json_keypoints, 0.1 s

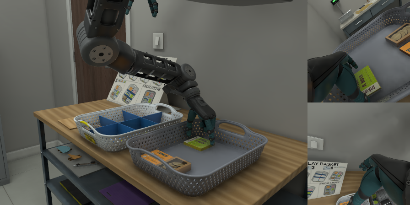R 543 -148 463, 9 2 -100, -54 -84 -7, 96, tips 15 -12 123, 21 106 124, 4 106 125, -13 107 122. L 136 -79 33, 0 1 -100, 100 0 0, 60, tips 15 4 125, 15 -97 125, 6 -44 74, -10 -40 66. Base. Camera -386 589 367, 73 -64 -25, -66 -75 0
{"right": {"points": [531.5, -149.9, 582.4, 574.0, -99.1, 466.7, 511.0, -196.2, 459.1], "thumb": [14.9, -12.0, 123.1], "index": [21.1, 105.6, 124.2], "middle": [3.9, 106.3, 125.3], "ring": [-12.5, 106.7, 121.6]}, "left": {"points": [136.2, -80.2, 152.6, 176.1, -79.1, 32.6, 96.6, -79.1, 32.5], "thumb": [14.9, 4.1, 124.6], "index": [14.8, -97.2, 125.4], "middle": [6.2, -43.7, 73.9], "ring": [-9.9, -40.2, 66.0]}, "base": [0.0, 0.0, 0.000]}

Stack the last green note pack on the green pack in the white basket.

{"left": {"points": [136.6, -79.7, 150.1, 174.8, -78.7, 30.1, 98.6, -78.8, 30.0], "thumb": [14.9, 0.1, 124.5], "index": [14.8, -94.4, 125.9], "middle": [6.3, -43.7, 73.6], "ring": [-9.9, -40.2, 66.1]}, "base": [0.2, 0.0, 0.000]}
